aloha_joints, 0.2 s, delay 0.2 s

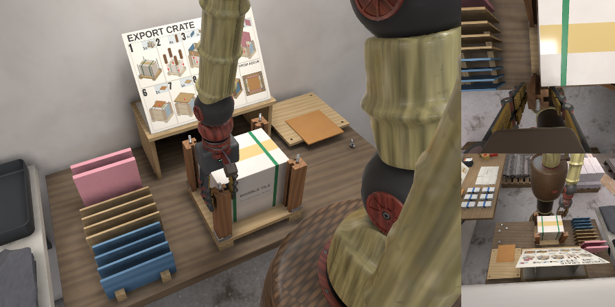R joints 6 20 44 103 -1 13 11, 464 -45 199, 0 -1 -100, -28 -96 1, 52. Torso joints 409. Base. Camera -40 346 917, 57 -48 -67, -67 -75 -3
[0.102, 0.351, 0.763, 1.796, -0.018, 0.228, 0.200, 0.40, 0.409, 0.000, 0.000, 0.000]

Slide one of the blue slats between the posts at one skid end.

[0.103, 0.251, 0.721, 1.858, -0.013, 0.307, 0.194, 0.40, 0.409, 0.000, 0.000, 0.000]
